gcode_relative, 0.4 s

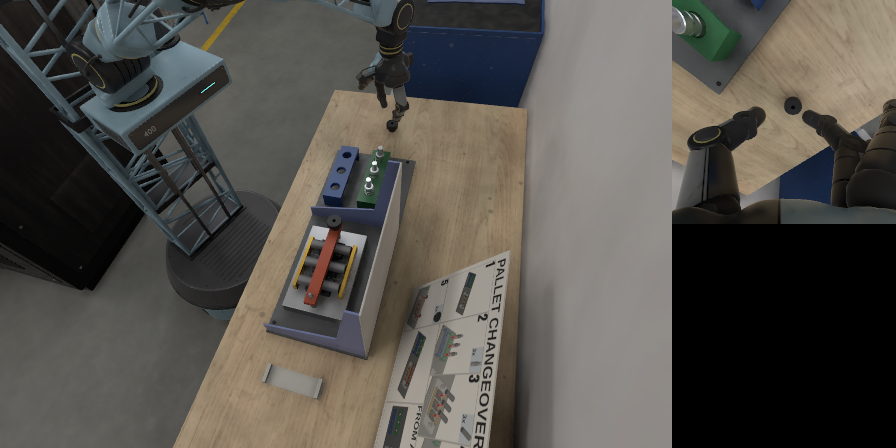R 582 457 100, 1 -2 -100, -89 46 -2, 50, tips 0 -37 176, 30 124 157, 0 36 178, -30 124 157. Camera 1067 -304 849, -41 38 -83, 79 61 -11

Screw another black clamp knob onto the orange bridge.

G91 G1 X-5.6 Y17.2 Z-28.3 A0.2 B0.4 C-0.9 S49.8
